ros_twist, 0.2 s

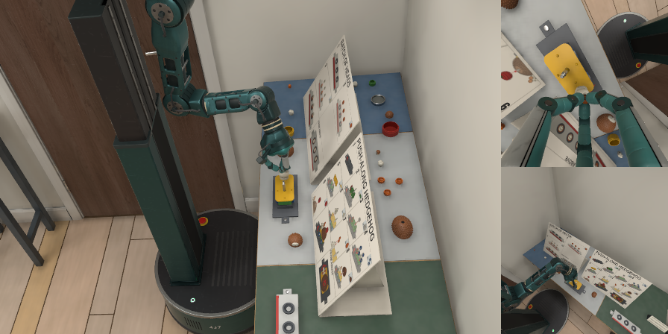R 322 -112 95, 0 0 -100, -51 86 0, 5, tips 0 -10 152, 10 6 152, -10 6 152. Base. Camera 450 -1311 1417, -12 67 -73, 99 5 -12

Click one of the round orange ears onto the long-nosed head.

twist: {linear: {x: -0.001, y: 0.001, z: -0.022}, angular: {x: 0.00, y: 0.00, z: 0.00}}
gripper: {position: 0.000}
thumb: {thumb_x: 0.000, thumb_y: 0.000, thumb_z: 0.000}
index: {index_x: 0.000, index_y: 0.000, index_z: 0.000}
middle: {middle_x: 0.000, middle_y: 0.000, middle_z: 0.000}
cmd_vel: {linear: {x: 0.000, y: 0.000}, angular: {z: 0.00}}
